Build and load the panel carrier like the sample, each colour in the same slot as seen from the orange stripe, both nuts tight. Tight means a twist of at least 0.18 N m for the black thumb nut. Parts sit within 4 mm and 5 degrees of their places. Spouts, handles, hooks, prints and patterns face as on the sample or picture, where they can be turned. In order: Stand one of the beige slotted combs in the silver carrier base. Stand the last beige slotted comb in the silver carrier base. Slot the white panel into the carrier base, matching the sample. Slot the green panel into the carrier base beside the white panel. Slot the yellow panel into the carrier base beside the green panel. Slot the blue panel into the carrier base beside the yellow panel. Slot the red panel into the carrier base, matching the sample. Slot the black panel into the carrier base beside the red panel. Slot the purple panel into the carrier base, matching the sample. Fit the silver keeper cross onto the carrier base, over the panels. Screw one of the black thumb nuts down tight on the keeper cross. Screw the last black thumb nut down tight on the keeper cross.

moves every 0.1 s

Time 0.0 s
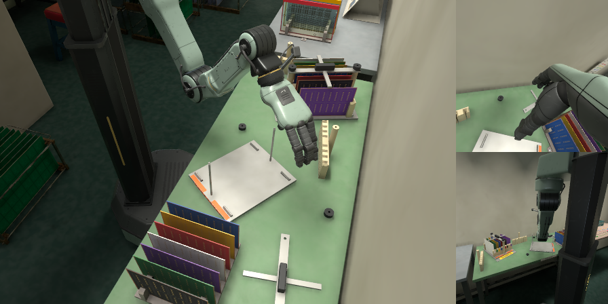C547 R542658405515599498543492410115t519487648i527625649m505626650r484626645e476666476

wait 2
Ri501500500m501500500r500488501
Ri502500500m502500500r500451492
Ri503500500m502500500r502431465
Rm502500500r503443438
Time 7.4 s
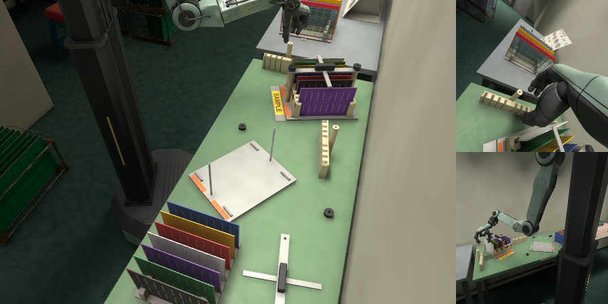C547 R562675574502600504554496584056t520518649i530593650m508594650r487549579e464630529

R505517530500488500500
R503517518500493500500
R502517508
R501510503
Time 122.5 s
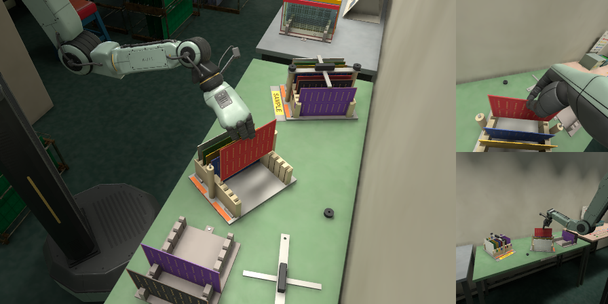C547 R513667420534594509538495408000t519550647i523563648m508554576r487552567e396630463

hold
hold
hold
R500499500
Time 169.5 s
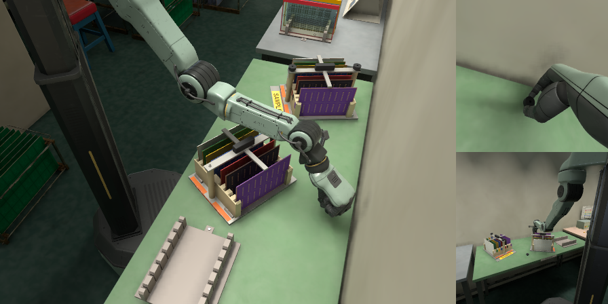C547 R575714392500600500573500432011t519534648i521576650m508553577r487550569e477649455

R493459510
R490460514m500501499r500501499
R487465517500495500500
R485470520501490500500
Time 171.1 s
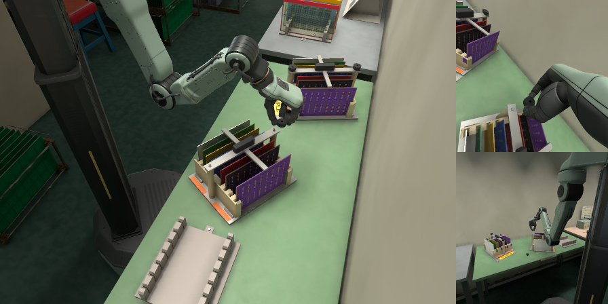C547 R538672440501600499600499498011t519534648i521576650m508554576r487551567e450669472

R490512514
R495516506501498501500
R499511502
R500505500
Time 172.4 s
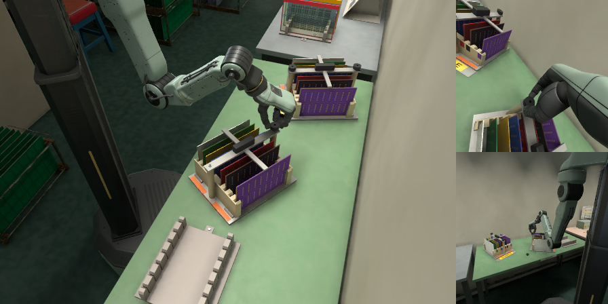C547 R535681444500600500600500503012t519534648i521575650m508554576r487551567e445672475

R500503500
hold
hold
R500502500500506500500t503512497i502489497
R500502500500512500500t504519494i503482494m500500501r500500501
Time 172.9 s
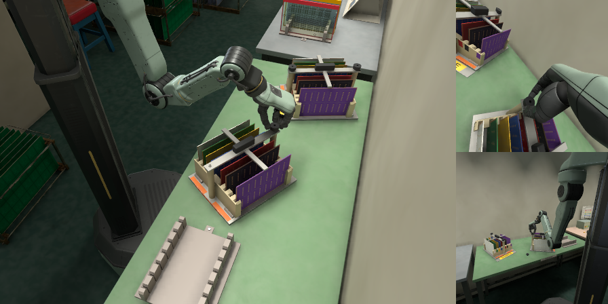C547 R535681444500600500600500499011t519534648i521575650m508554576r487551567e444672476

R500502500500514500500t504522493i503480493
R501502501500513500500t502516495i502484495
Rt501505499i501495499m500500499r500500499
R500502500500502500500t500499500i500501500r500500499
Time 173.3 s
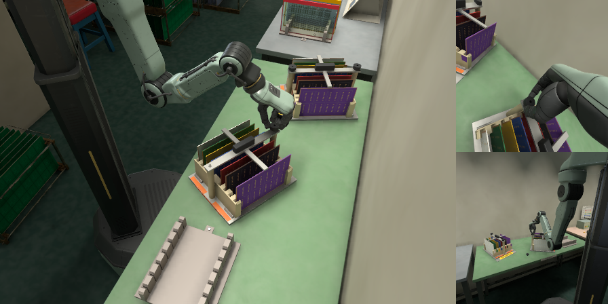C547 R535681444500600500599500483011t519534648i521575650m508554576r487551568e442673478

R500502500i500501500
Rt501499500i500501500
Ri500501500
Rt501498500i500503500
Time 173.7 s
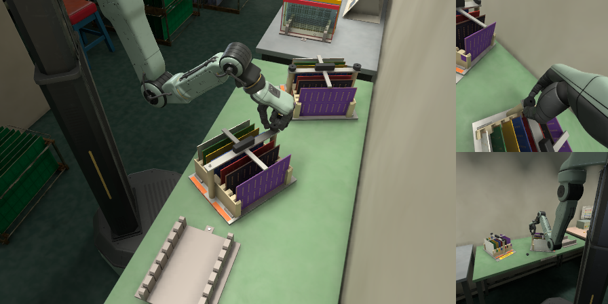C547 R535681444500600500598500483014t519532648i521577650m508554575r487551567e442673478

Rt501497500
Rt500498500
R497499501t500500501i500502500m500499506r500498505
R493499500t500501500i499502500m500498509r500499506
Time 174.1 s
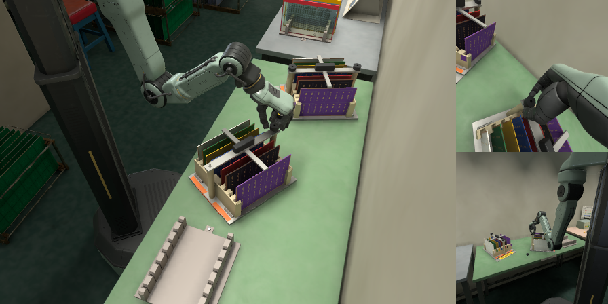C547 R534681444500600500598500483018t520530648i521580650m508554577r487551568e442673479

R487500494t500501500m500498509r500500508
R483500488m500500506r500499506
R478500492m500500503
R476501501i501493499m500501502
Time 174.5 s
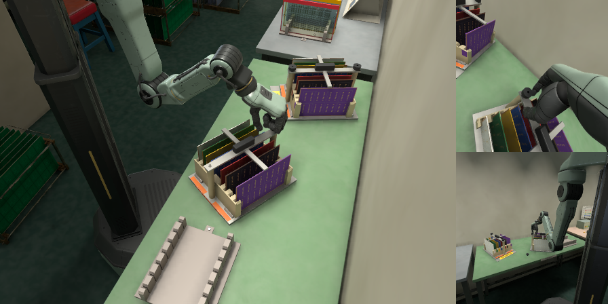C547 R528681440501600500598499482020t520531648i519587651m508552587r487549577e438674479

R483501513i501492499
R493500520
R507500522500500501500
R519501518
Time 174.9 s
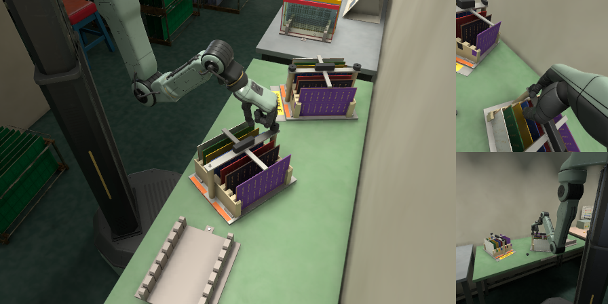C547 R524681447500600500598500482015t520531648i521577649m508553588r487549577e434675483

R524501508
R523501498i499506501
R515501487i499507501
R505500481i499507501
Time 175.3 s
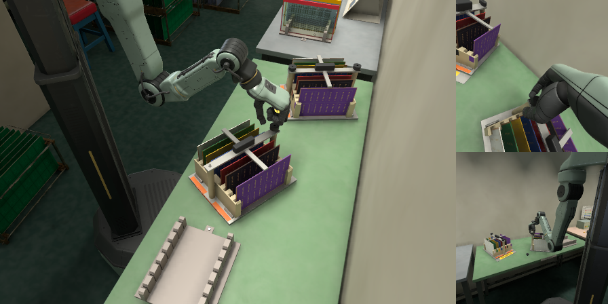C547 R533681448500600500598500482016t520531648i521579649m508553588r487549577e440673480

R493500479i499505501
R484500482
R478500491i499498500
R477500502i500495499
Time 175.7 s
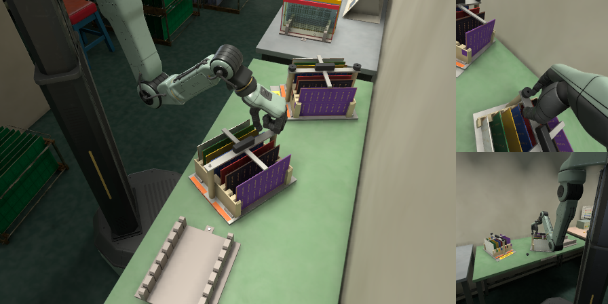C547 R527681441500600500598500482020t520531648i519588651m508553588r487549577e438674479

R484500513i501493499
R493501520i501494499r500500501
R507500522i500496500
R519500518
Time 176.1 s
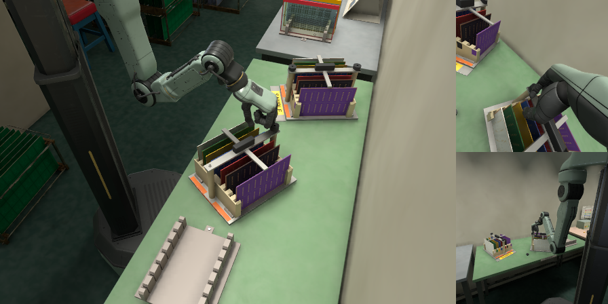C547 R524681447500600500598500482015t520531648i521577649m508553588r487549578e434675483

R525501508i499503501
R524501498i499507501
R515500487i499508501
R505500481i499508501
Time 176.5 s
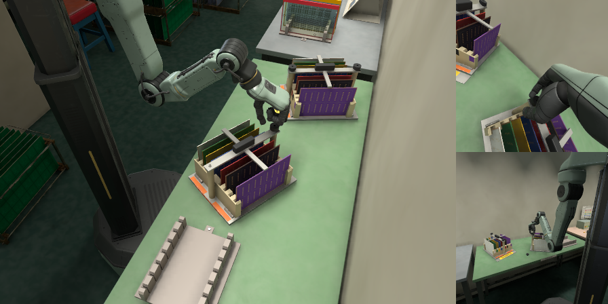C547 R533681448500600500598500482016t520531648i521580650m508553588r487549578e440673480

R494500479
R485500482i499501500
R479500491i499497499
R477500502i500495499
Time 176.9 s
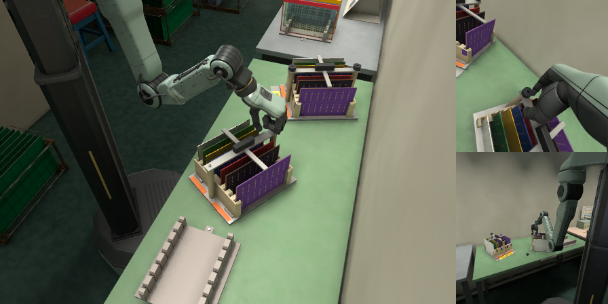C547 R527682441500600500598500482020t520531648i519588651m508553588r487549578e438674479

R484500512i501493499
R494500520i501494499
R508500522i500495500
R519501518
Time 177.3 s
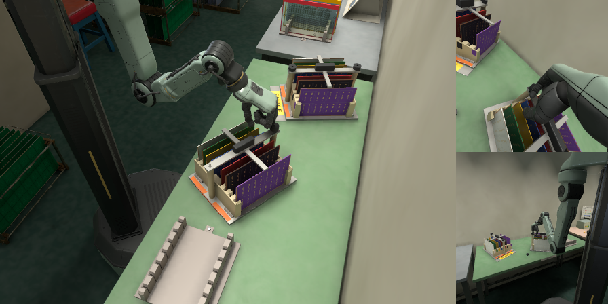C547 R524681447500600500598500482015t520531648i521577649m508553588r487549578e433675483

R524501508i499503501
R524501498i499506501
R520500487i498508501
R514499480i498508501
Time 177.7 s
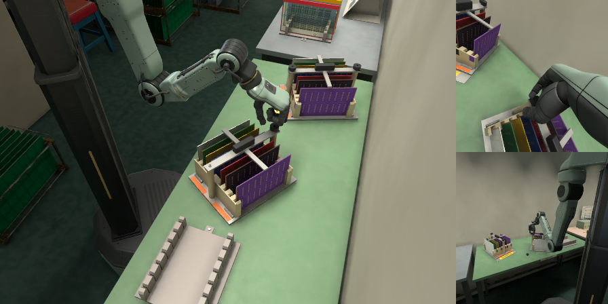C547 R533682448499600500598501482016t520531648i521579650m508553588r487549578e440673480

R507499485i499506501
Ri500502500
Ri500499500m500500501r500500501
hold
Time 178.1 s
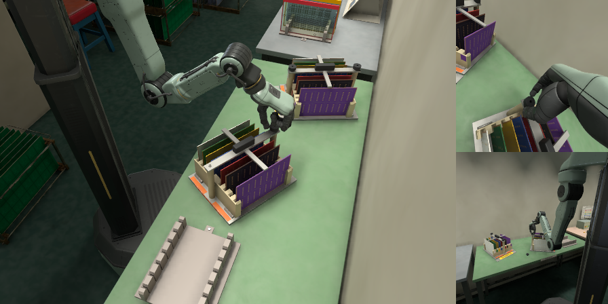C547 R535682444500600500598500482018t520531648i520583650m508553588r487549578e442673478

Ri500498500m500500501
hold
R501500499
Rm500500501
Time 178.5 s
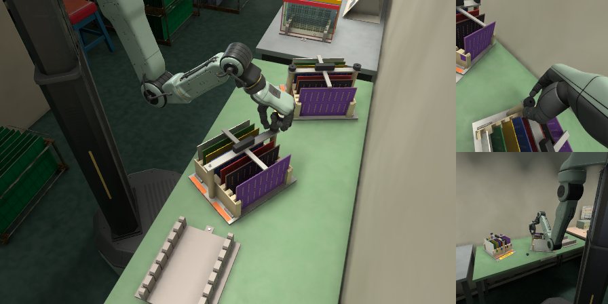C547 R535682444500600500598500482017t520531648i520582650m508553589r487549579e442673478

hold
hold
R497500500
R493500500
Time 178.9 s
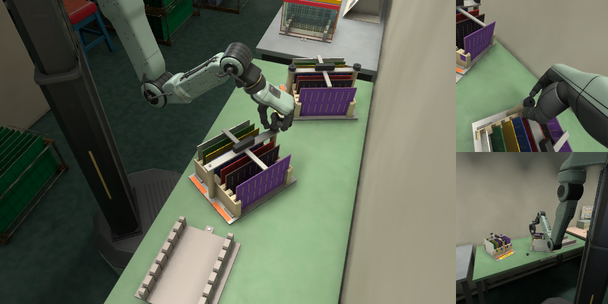C547 R535682444500600500598500482017t520531648i520582650m508553589r487549579e442673479

R488500494
R483500487
R477501491500500500500
R475501502
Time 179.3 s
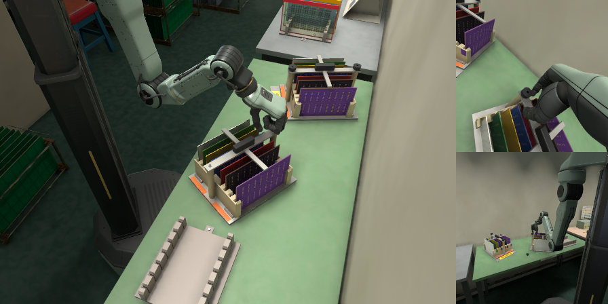C547 R528682440501600500598499482019t520531648i519585651m508553590r487549579e438674479

R482500513i501495499
R493500521i501495499
R508501522
R520502518
